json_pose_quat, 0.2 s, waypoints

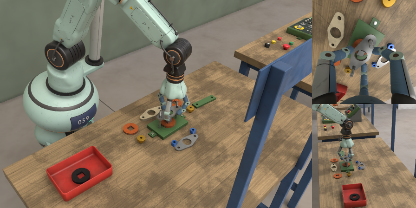R 431 90 72, -2 1 -100, 99 -16 -2, 50, tips 0 -37 147, 26 15 146, -28 16 146. Base. Camera 911 -649 791, -47 63 -61, 78 62 5
{"arm": {"position": [0.431, 0.090, 0.072], "rotation": [0.010, -0.763, -0.646, 0.007], "gripper": 0.050, "thumb": [0.000, -0.037, 0.147], "index": [0.026, 0.015, 0.146], "middle": [-0.028, 0.016, 0.146]}, "base": [0.000, 0.000, 0.000]}

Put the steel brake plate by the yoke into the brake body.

{"arm": {"position": [0.431, 0.090, 0.048], "rotation": [0.010, -0.763, -0.646, 0.006], "gripper": 0.035, "thumb": [0.000, -0.023, 0.142], "index": [0.023, 0.006, 0.144], "middle": [-0.024, 0.005, 0.143]}}
